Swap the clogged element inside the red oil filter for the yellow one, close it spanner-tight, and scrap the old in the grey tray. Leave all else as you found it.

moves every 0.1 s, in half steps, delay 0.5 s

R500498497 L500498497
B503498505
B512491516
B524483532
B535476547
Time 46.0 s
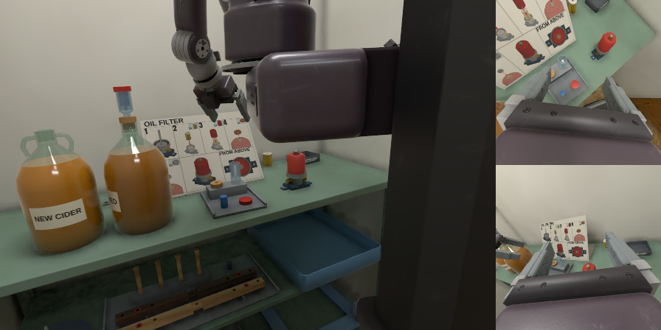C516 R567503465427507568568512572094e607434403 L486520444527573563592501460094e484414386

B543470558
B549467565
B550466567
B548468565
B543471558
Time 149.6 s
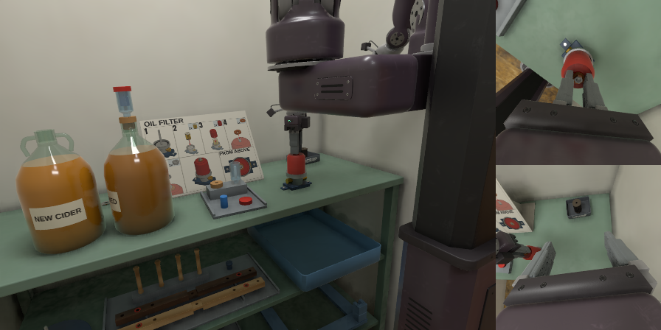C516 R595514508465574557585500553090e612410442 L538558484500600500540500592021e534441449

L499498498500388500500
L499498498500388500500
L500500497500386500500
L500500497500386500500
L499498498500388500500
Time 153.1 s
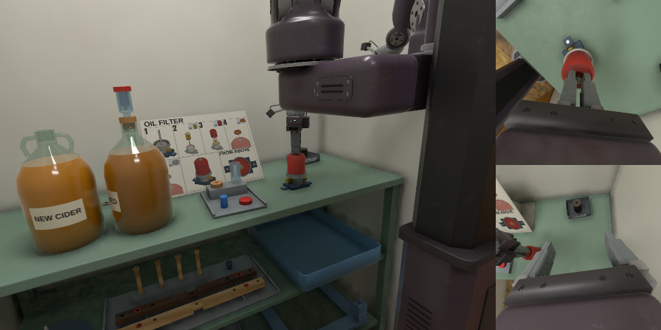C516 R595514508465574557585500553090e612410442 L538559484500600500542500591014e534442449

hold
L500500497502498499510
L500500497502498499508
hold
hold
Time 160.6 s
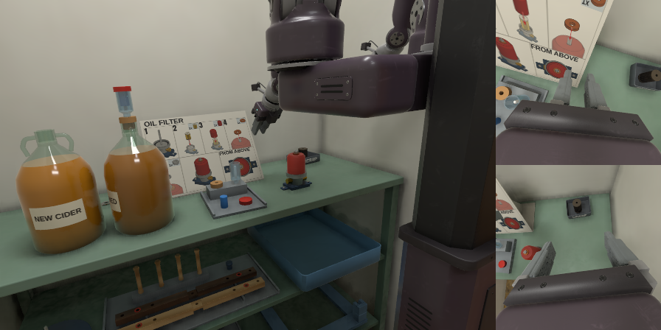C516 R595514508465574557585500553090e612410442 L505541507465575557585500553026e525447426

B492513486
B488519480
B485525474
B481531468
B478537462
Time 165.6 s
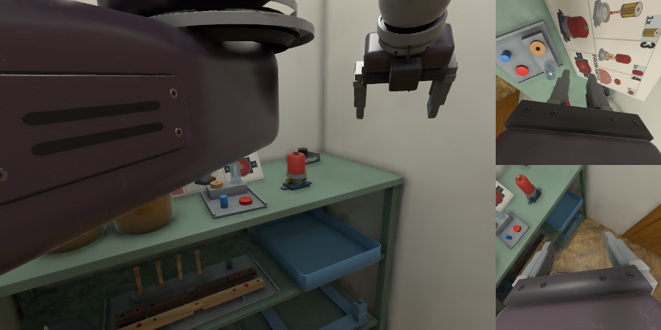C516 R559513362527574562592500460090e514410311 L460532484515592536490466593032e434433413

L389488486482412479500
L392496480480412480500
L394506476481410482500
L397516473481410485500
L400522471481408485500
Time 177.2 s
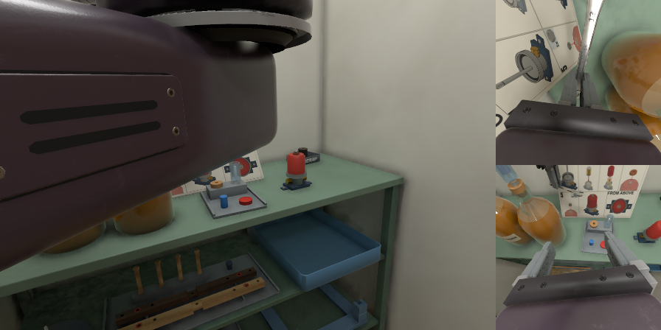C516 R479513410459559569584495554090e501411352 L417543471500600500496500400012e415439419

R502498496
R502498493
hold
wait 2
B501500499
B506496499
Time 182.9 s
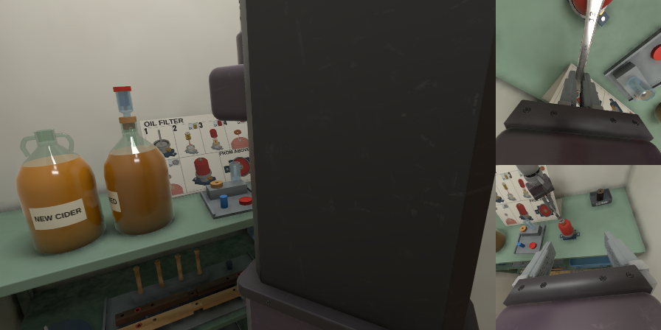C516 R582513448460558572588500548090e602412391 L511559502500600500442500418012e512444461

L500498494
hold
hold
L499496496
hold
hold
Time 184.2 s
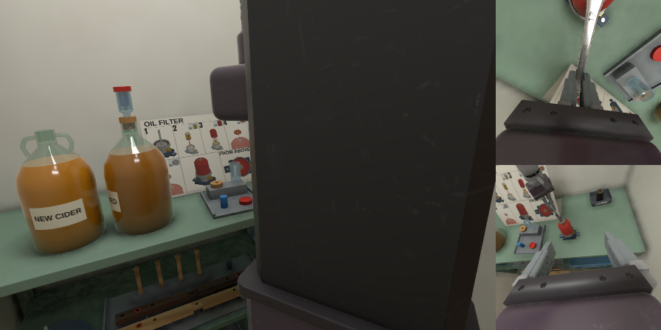C516 R582513448460558572588500548090e602412391 L512559501500600500442500419012e512444461

L538498525503540500500
L541498523502540499500
L541498520502540499500
L544498517503540497500
L547498514503540497500
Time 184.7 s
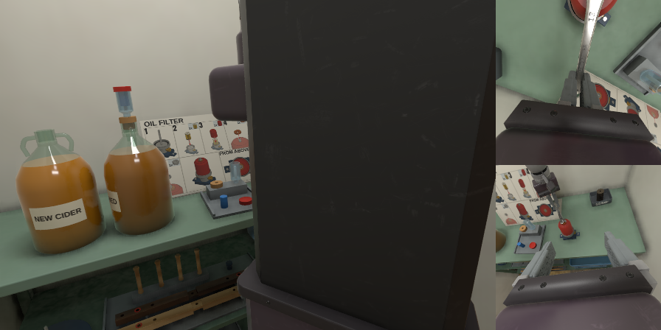C516 R581512448460558572588500548090e602412391 L517559506500600499426499433012e515448462

L549498510503540497500
L549498508502540499500
L551498503500540497500
L551496501500540497500
L551496495502540496500
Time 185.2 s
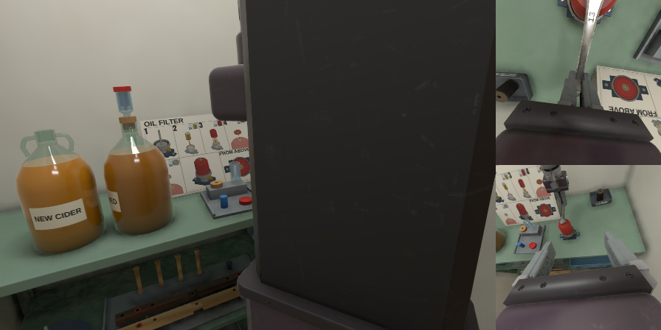C516 R581513448460558572588500548090e602412391 L526559512499600499407499463012e521452464

L552496492502540496500
L553496488500540497500
L552496484500540497500
L551496479500540497500
L548498476500540497500
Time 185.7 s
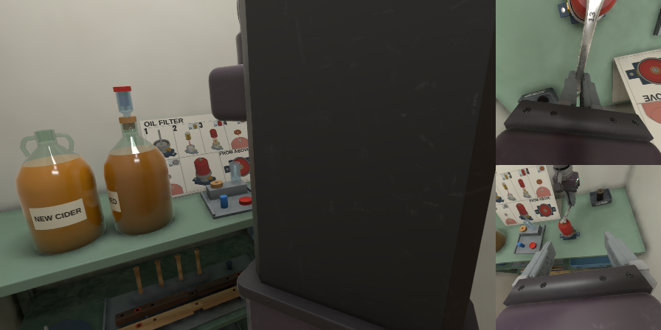C516 R581513448460558571588500548090e602412391 L538559515499600500400499502012e529456463

L547498472499540496500
L547498469497540497500
L546496465497540497500
L542496460497540497500
L540496457497540497500
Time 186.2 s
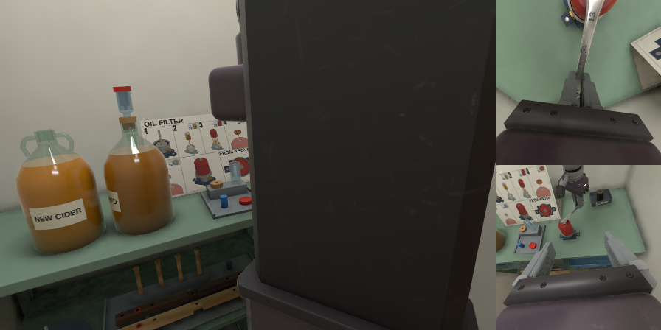C516 R581513448460558571588500548090e602412391 L548559513499600501406498534012e534456462

L537496454496540498500
L536498450496540498500
L532498448496540498500
L528498444494540500500
L524498442494540500500
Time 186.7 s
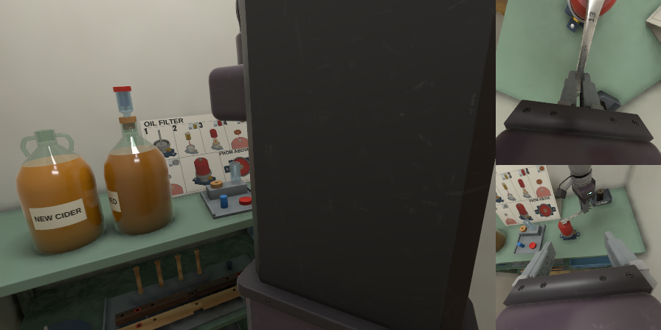C516 R581513449460558571588500548090e602412391 L557559508499600502424498565012e540453459

L520498440494538500500
L515498441494536500500
L511498443493534501500
L508498445493530501500
L505498448493526501500
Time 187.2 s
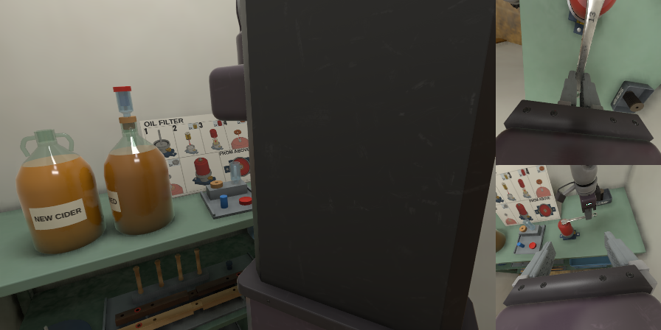C516 R582513449460558571588501548090e602412391 L565559499500600503455497589012e546448454

L502498451493522501500
L500498455491518502500
L500498460491514502500
hold
L498498470
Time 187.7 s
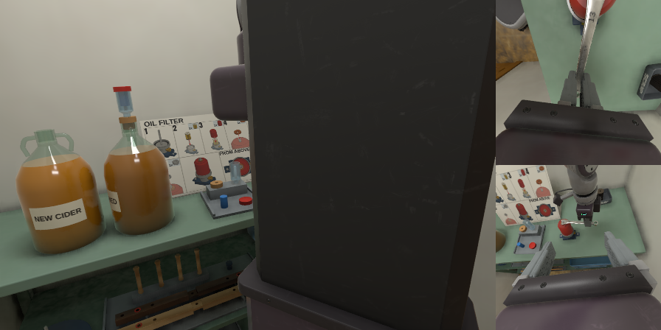C516 R582513449460558571588501548090e602412390 L568559490501600504483497598012e548444451

hold
hold
L498498470494504502500
L497498466494508502500
L497498463493512501500
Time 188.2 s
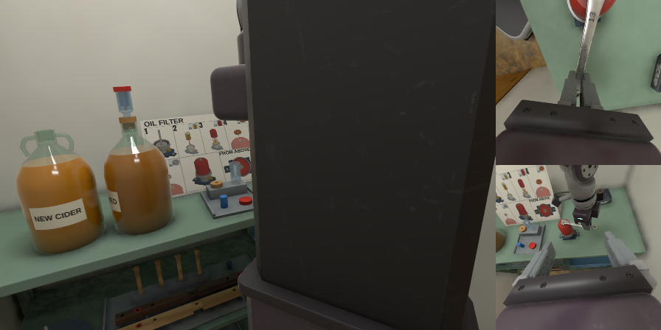C516 R582513449460558571588501548090e602412390 L568559487501600503494497600012e549443450

L496500459491514502500
L496500456491514502500
L501494492500498500500
hold
hold
hold
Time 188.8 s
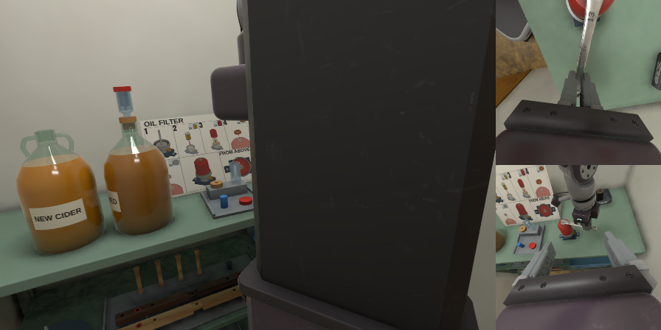C516 R582513449460558571588501548090e602412390 L568559487501600504497496600013e549442450

hold
hold
L509496498497498500500
L517494504497496500500
L529488509502496499500
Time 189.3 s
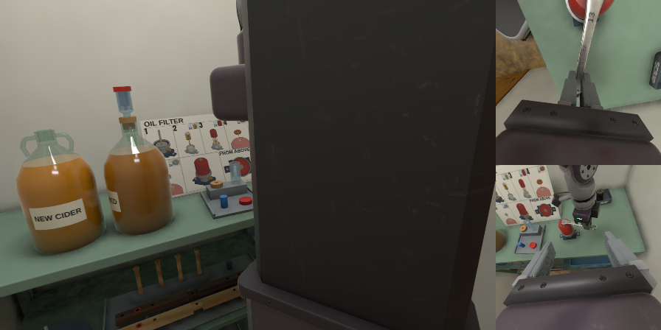C516 R582512448460558572588500548090e602412390 L568558487501600506495494600012e549443450

L539478514503496497500
L536460517503486495500
L521450518502472493500
L482464513497452497500
L459476514497438497500
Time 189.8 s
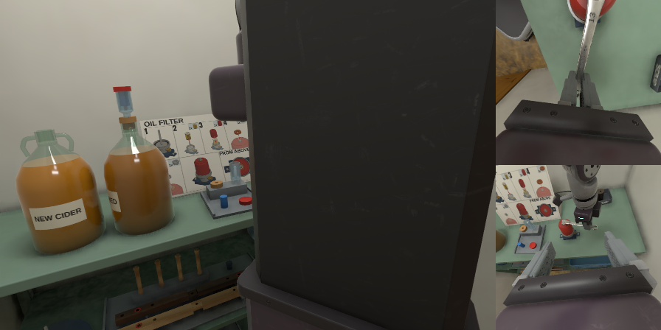C516 R581512448460558571588500548090e602412391 L568558487499600503493497600013e549444450

L448486514499434498500
L449490515499432498500
L454492514499432498500
L457490514499432498500
L457488514499432498500
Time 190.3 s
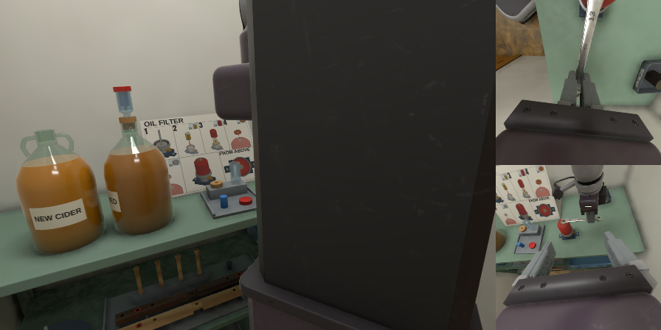C516 R582513448460557572588501548090e602412391 L570550492501600503461497592012e547439450

L454488514499432498500
L452490512499434498500
L452490512499434498500
L454490514499434498500
L455490515499432498500
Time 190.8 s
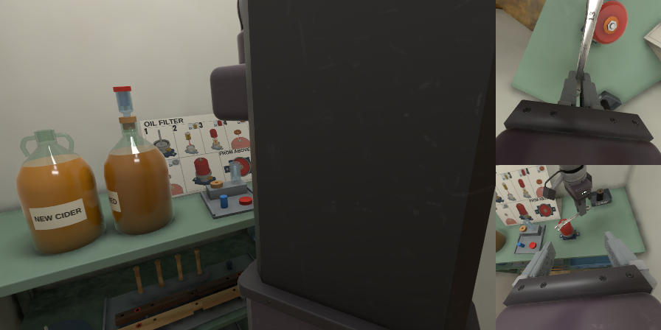C516 R582513448460558572588501548090e602412391 L557548496502600503414500551012e539437453

L454490514499432498500
L455490513497432500500
L455488513497432500500
L454490514498434501500
L454490514500434500500
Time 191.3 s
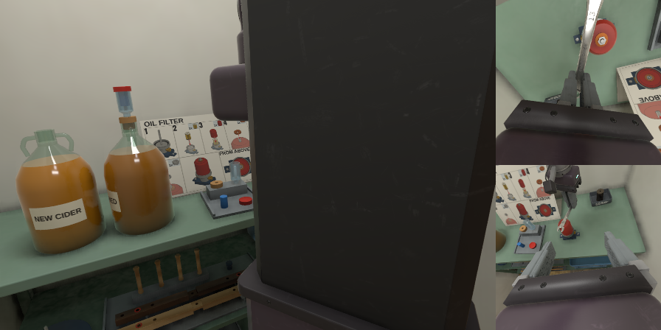C516 R582513448460558572588501548090e602412391 L544546501502600503401502490012e531436455

L454490514500432500500
L455488513500432500500
L454490511498432501500
L457490511497436500500
L460490511497442500500
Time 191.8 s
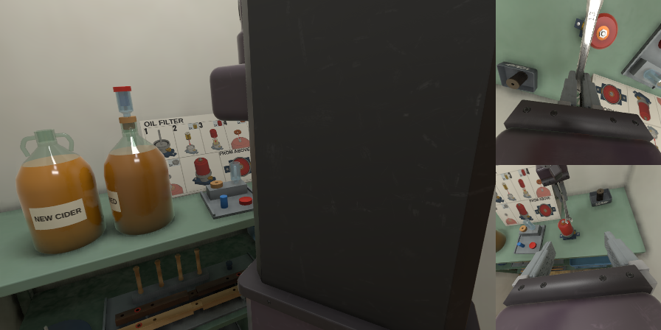C516 R582513448460558572588500548090e602412391 L533544504501600502421502438012e525435457

L468492509500454500500
L480494504501468502500
L490494501501484502500
L499496498500494500500
hold
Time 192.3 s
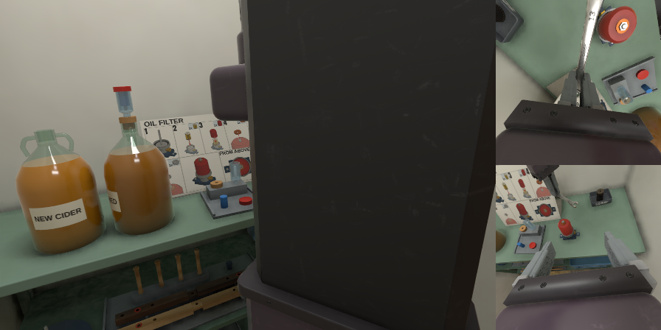C516 R582513448460558572588500548090e602412391 L520542509501600500476501403012e516436458

hold
L500496497
B496503500
B489509500
B481515500
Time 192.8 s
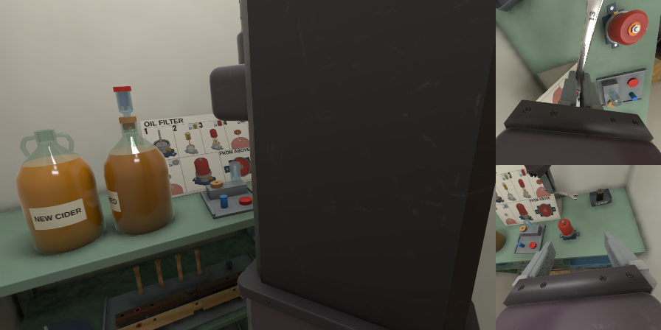C516 R582513448460558572588500548090e602412391 L517541510500600501492501400012e515436459

B474521500
B467526500
B461531500
B456535500
B452539500
B448541500
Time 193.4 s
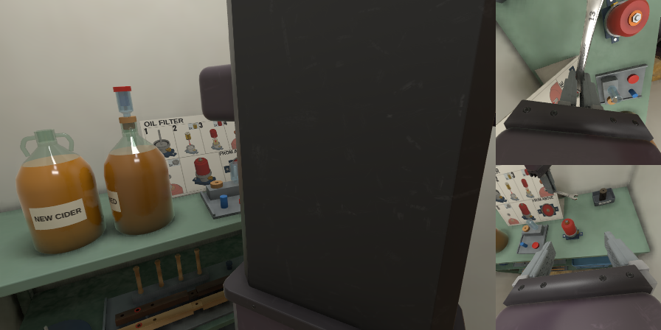C516 R576513446460557571588501548090e597412389 L511541508500600501492501400012e510436457

B446543500
B445544500
B445544500
B447542500
B450540500
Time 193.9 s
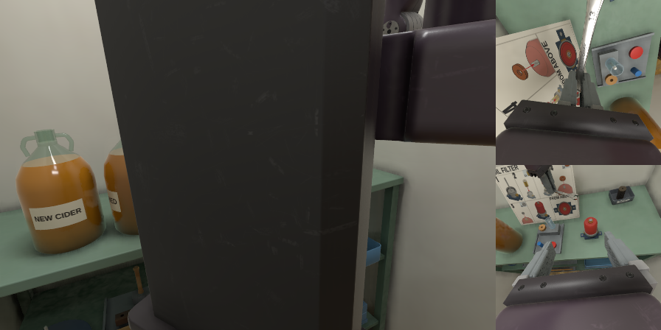C516 R545513435460558571588501548090e564412377 L480541496500600501492501400012e477436445

B453537500
L503498497 B457533500
B463529500
B470524500
B477519500
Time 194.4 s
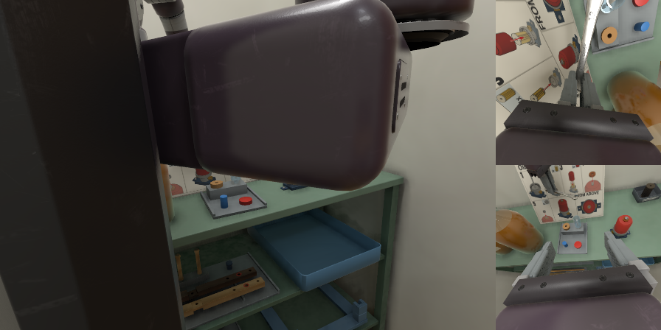C516 R513512423461558572588500548090e537412367 L448541485501600501492501400012e450436435

B485512500
B493506499
hold
hold
hold
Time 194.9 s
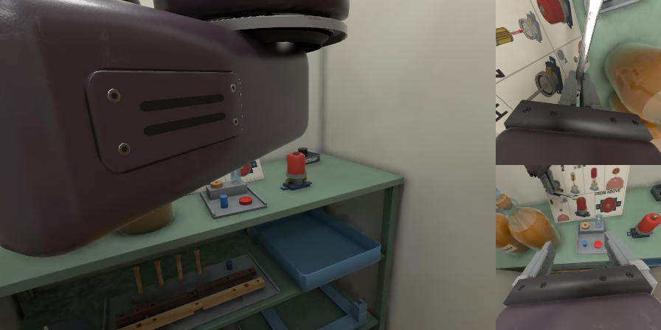C516 R489512414461558572588500548090e511412358 L424541476501600501492501400012e424436425

hold
hold
hold
hold
hold
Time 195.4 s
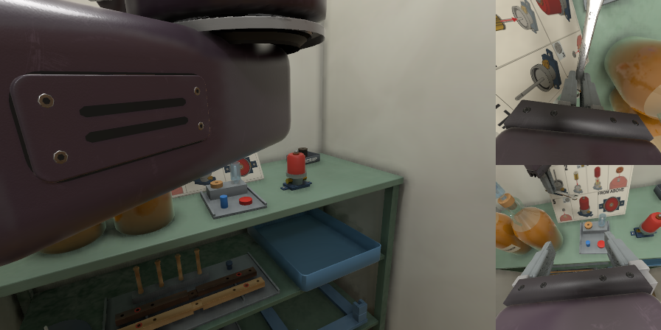C516 R487513413460558572588501548090e507412356 L422541475500600501491501400012e420436424

L481498490500494500500
L457500482500490500500
L434504473500484500500
L419508465500480500500
L409512463500476500500
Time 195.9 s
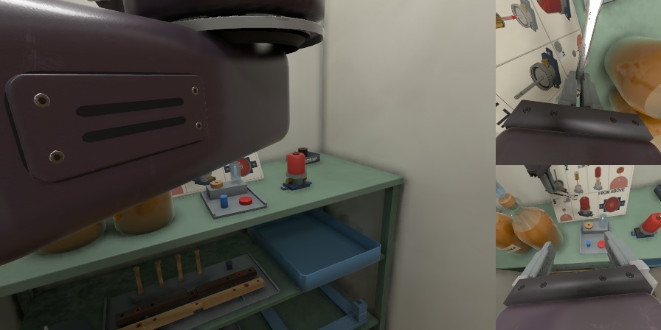C516 R486513413461558572588501548090e506412356 L421541475500600501492501400012e419436424

L409516463498476501500
L408522461498476501500
L409526463500476500500
L409532463500476500500
L410538464500478503500
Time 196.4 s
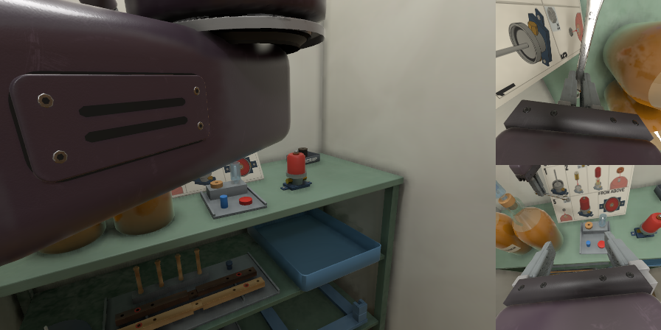C516 R486513413461558572588500548090e506412356 L406543469501600501505501400012e412434422

L414546466500478503500
L419552468500480503500
L423558469501480502500
L425562470501480502500
L425564470501482502500
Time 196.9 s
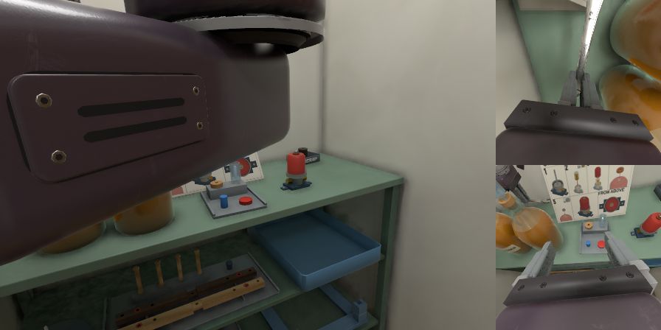C516 R486513413461558572588501548090e506412356 L382551460501600500527500404012e396437420

L428564470501482502500
L441568475501484502500
L457570482500488503500
L477560489
L490542495501498502500
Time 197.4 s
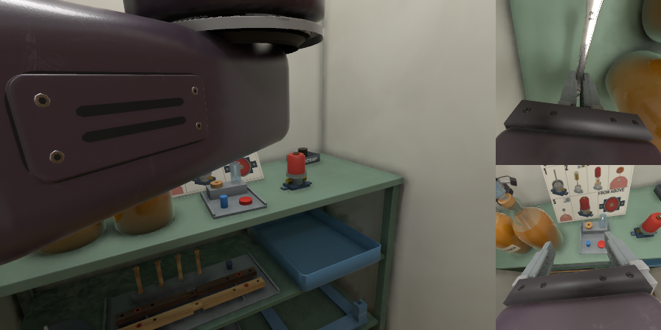C516 R486513413461558572588500548090e506412356 L360567452501600500545500410012e381450418

L499520498
L502506499
L502498499
hold
hold
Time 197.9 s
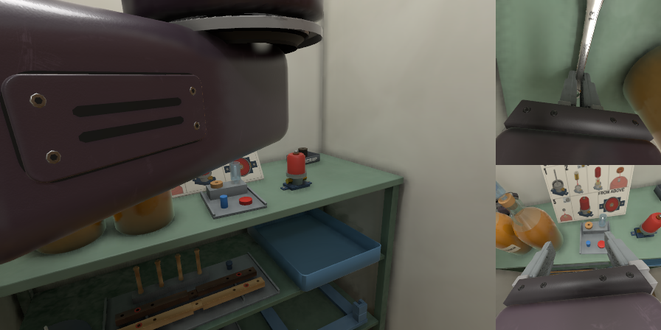C516 R486513413461558572588500548090e507412356 L348584447500600499554499416012e372468415

R500498497
hold
L502498499
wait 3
L499504498
L499510498
L500512497
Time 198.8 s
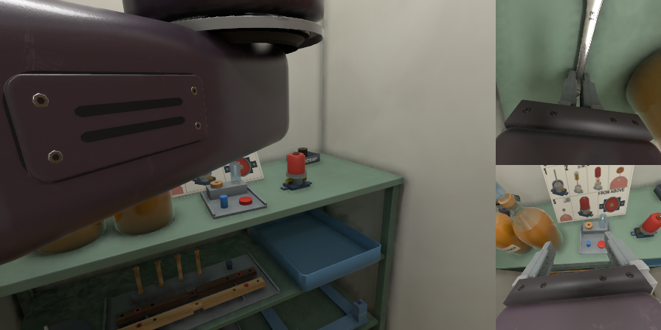C516 R486512413461558572588500548090e506412356 L348586448500600500554500416012e372472415

L500508497
L500506497
hold
L500502497
hold
hold
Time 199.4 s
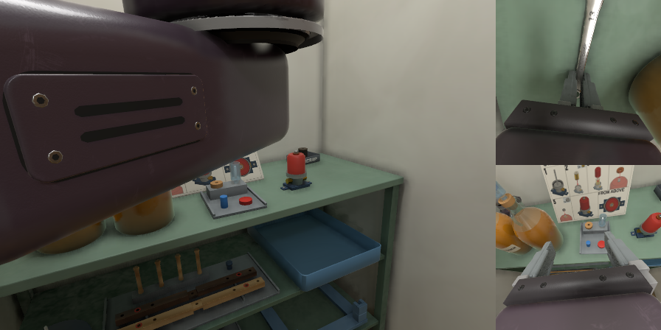C516 R486512413461558572588500548090e506412356 L348589448500600500554500416013e372474415

hold
L502498496500500500519
hold
hold
hold
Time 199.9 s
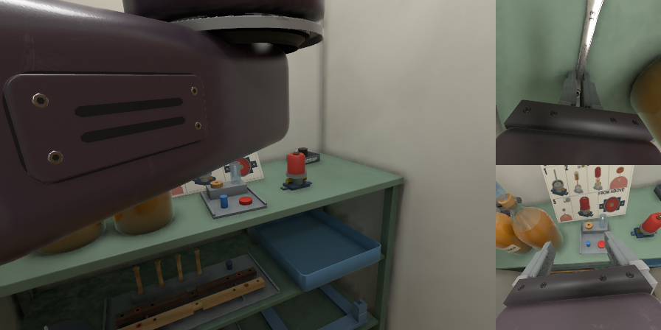C516 R486513413461558572588500548090e506412356 L348590448500600500554500416012e372475415

L502484499
L502462499
L500438500
L498416501
L497400503
L495392507
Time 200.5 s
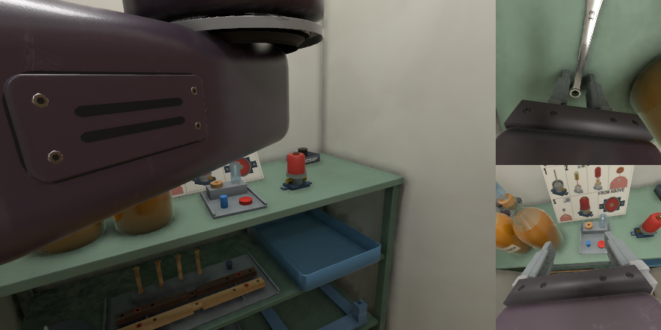C516 R486513413461558572588500548090e506412356 L348589448500600500554500416031e372474415

L495388510
L495388510
L495390510
L495394510
L495408507
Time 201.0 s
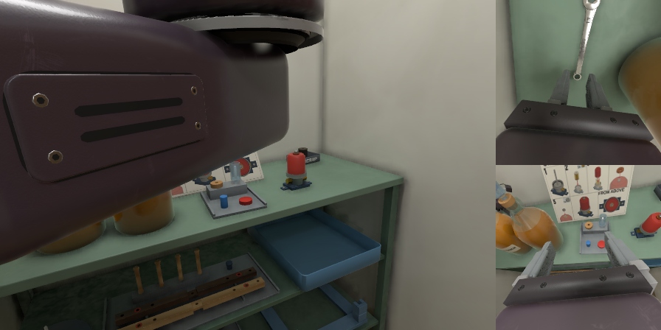C516 R486513413461558572588500548090e506412356 L347567449500600501554501416031e372454414

L497432503
L497458503
hold
L502494499
hold
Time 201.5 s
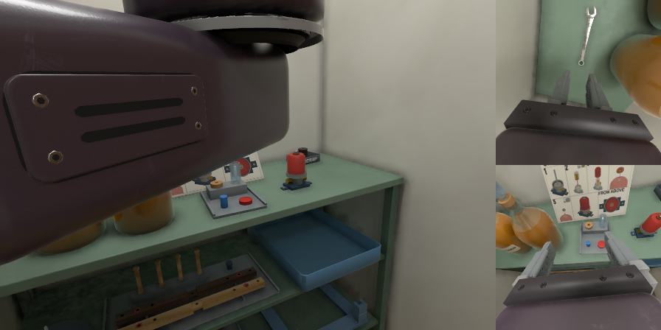C516 R486513413461558572588500548090e506412356 L346542452500600501554501416031e375437411

hold
hold
hold
L499498496
hold
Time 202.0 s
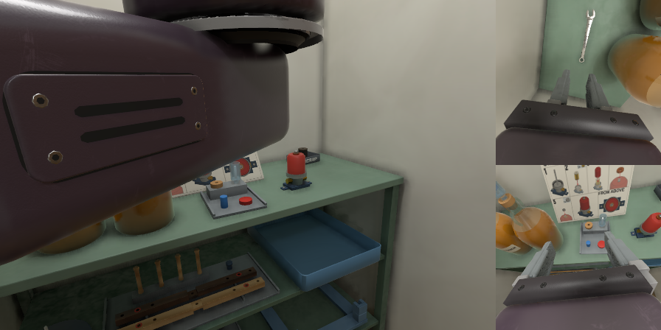C516 R486513413461558572588500548090e506412356 L346535452500600500554500416031e376432409

hold
hold
hold
hold
hold
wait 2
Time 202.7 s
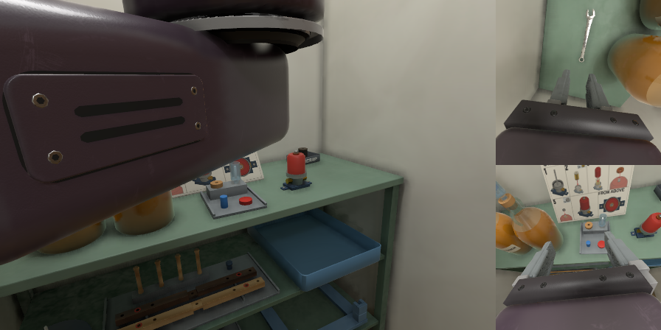C516 R486513413461558572588500548090e506412356 L346535452500600500554500416031e376432409

hold
hold
hold
hold
hold
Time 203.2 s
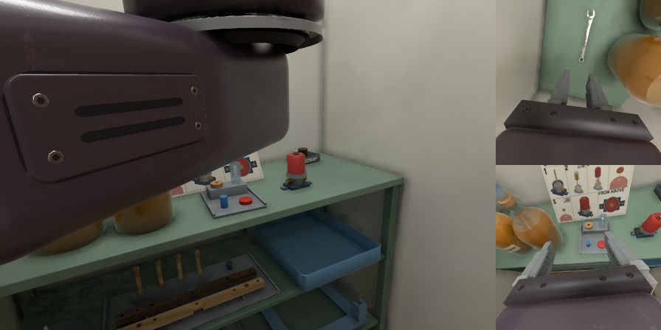C516 R486512413461558572588500548090e506412356 L346535452500600500554500416031e376432409

done
